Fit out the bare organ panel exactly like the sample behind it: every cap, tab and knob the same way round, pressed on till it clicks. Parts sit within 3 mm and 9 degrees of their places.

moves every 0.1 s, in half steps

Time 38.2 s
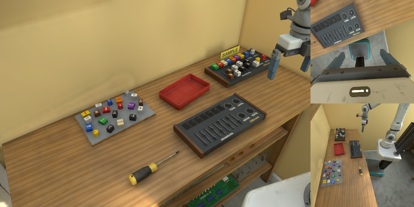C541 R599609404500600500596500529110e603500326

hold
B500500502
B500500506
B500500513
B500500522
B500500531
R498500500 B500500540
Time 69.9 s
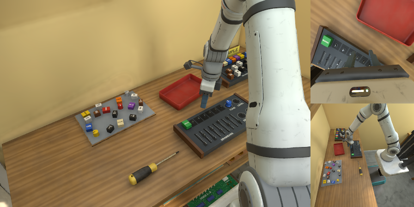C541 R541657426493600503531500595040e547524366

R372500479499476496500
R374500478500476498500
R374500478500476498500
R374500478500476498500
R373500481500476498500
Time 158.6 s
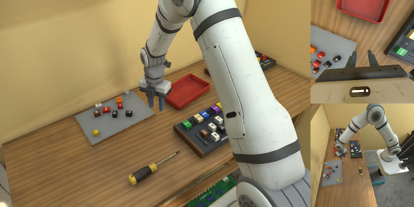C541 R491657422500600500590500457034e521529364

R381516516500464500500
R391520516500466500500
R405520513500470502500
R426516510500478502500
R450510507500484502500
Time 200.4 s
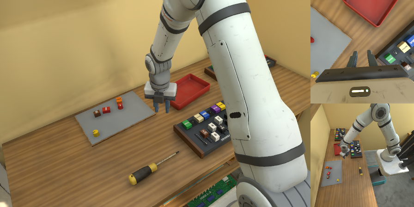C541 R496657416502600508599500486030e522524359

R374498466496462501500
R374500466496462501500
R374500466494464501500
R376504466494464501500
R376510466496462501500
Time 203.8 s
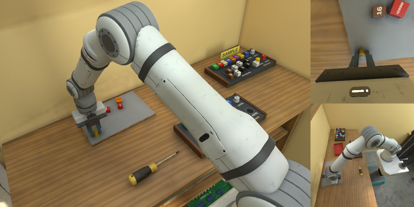C541 R435669400500600500585500553020e487546355

R502470500
R512448499500502500500
R529436502500508500500
R563444507500520500500
R596464510500530500500
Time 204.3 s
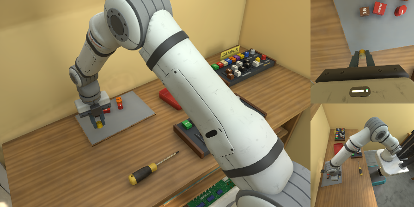C541 R443657401500600500589500546020e493537353

R620486513500538498500
R628494515500540498500
R630500514500540498500
R630500514500540500500
R630500514500540500500
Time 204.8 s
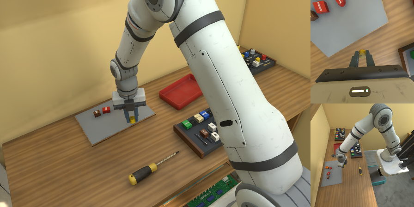C541 R475656404499600500599501513020e510526354

R630500514500540498500
R630500514500540498500
R628500515500540498500
R628500513500540500500
R628500515500540500500
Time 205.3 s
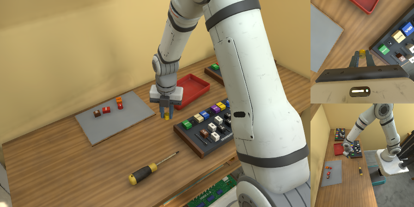C541 R507656407499600500598501478020e526521357

R630500514500542498500
R630500514500542498500
R630500514500540498500
R630500514500540498500
R630500514500540498500
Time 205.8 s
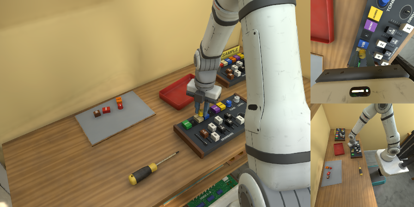C541 R539656411500600499584500445020e544519359

R628500515502540500500
R626500515502540500500
R624498514500538498500
R611498512500534498500
R592500510500528498500
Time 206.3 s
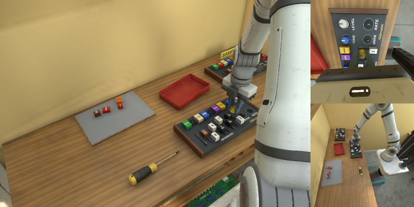C541 R569656414499600500562500421020e560520360

R565500508500520498500
R540500506500512498500
R519500502500506500500
R506500501
hold
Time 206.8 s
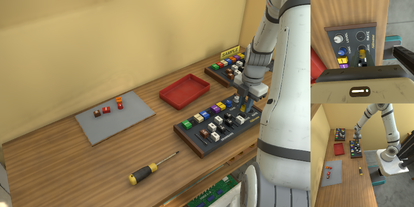C541 R577656415500600500555500417020e565521361

hold
hold
hold
R500506500
R500514500
R500522500
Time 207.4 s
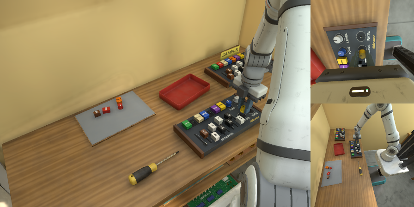C541 R577657415500600500555500417020e565522362

R500522500
R500520500
R500516500
R500518500
R500522500
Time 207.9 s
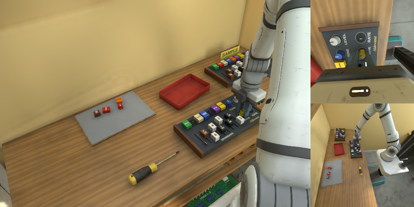C541 R577663415500600500555500417020e566525365

R500524500
R500522500
R500524500
hold
R500516500
R500506500
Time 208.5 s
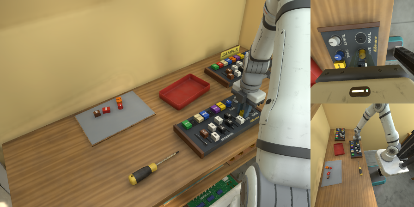C541 R577663415500600500555500417020e566526366

R500504500
hold
hold
R500504500500500500510
hold
hold
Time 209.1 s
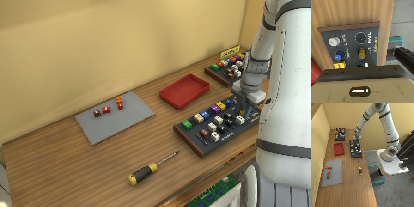C541 R577664415500600500555500417029e566525365

R500502500
hold
hold
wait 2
R500488500
R500476500
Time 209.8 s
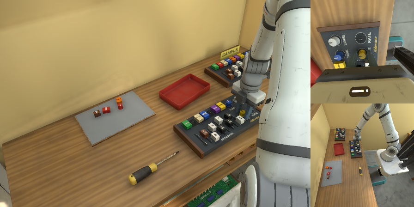C541 R577663415500600500555500417030e566525365

R496466501
R486466503500496500500
R457476511500488500500
R424490519500478500500
R395498527500470500500
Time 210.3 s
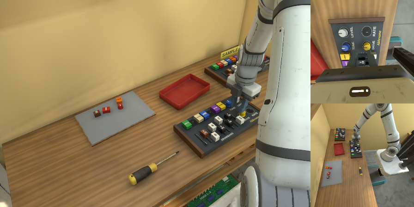C541 R569657417500600500562500421030e561522362

R380500531500466500500
R374500532500464500500
R372500532500462500500
R372500534500462500500
R372500532500464502500
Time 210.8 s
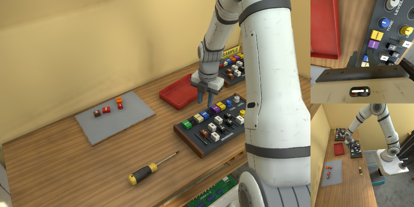C541 R538657425501600500583499444030e544525366

R374500532500464502500
R374498532500464502500
R374498532500462500500
R372498532500464500500
R372500532500464502500
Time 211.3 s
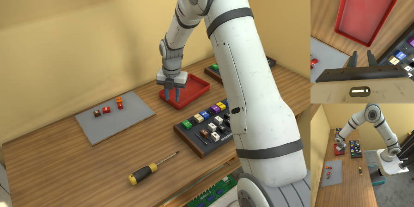C541 R507657433501600500596499473030e528532370

R374500534500464502500
R374500534500462502500
R374502532500462500500
R374510532500464502500
R376518531500464502500
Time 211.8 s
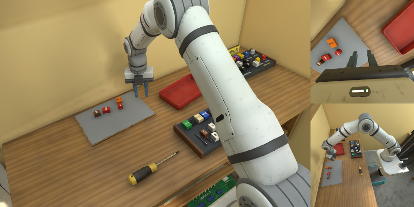C541 R478657441501600500600499502030e511545374

R386522529500466502500
R399522526500470500500
R425518521500478500500
R448512514502486502500
R473506508502492502500
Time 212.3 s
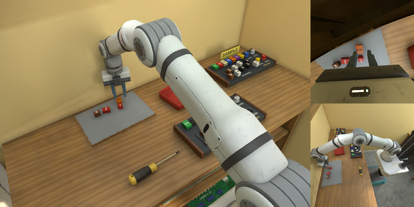C541 R452663448501600499596500527030e499564377

R488500503
R496500501
hold
hold
hold
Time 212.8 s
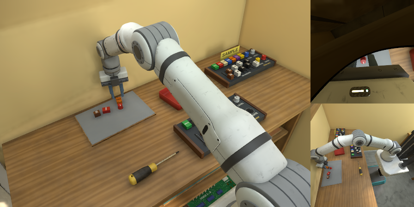C541 R451663448500600500596500529030e499565377

R502508500
R500518500
R500528500
R500528500
R502522498
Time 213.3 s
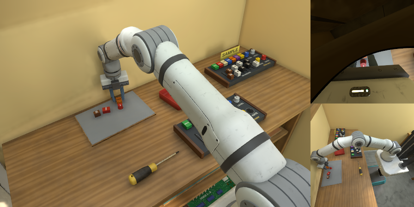C541 R451668448500600500596500529030e498568378

R500514498
R500506500
hold
hold
R500500500500500500470
hold
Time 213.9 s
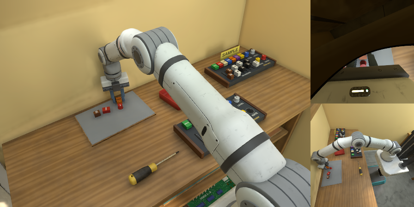C541 R451669448500600500596500529030e498569378

hold
hold
hold
hold
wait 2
R500492500
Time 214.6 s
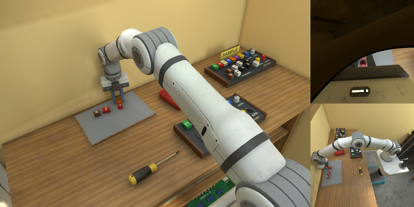C541 R451669448500600500596500529023e498569378

R504488499
R519488502
R536496504
R540500506
R533504503
